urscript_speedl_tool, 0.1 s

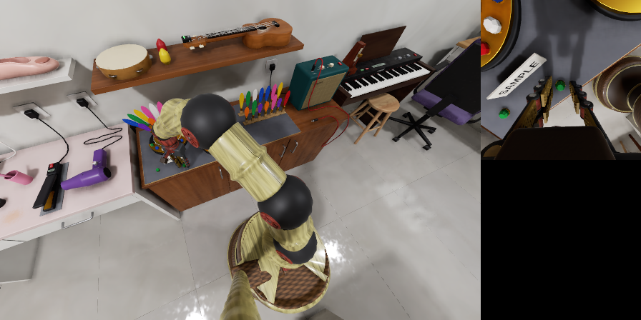R -310 775 437, 0 100 0, 97 0 -26, 34. Base. Camera 808, 0 86 51, 100 0 0

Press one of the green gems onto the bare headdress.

speedl(in_tool([0.000, 0.000, 0.000, 0.00, 0.00, 0.00]), a=5)
rq_move(255)
set_base([0.000, 0.000, 0.00])
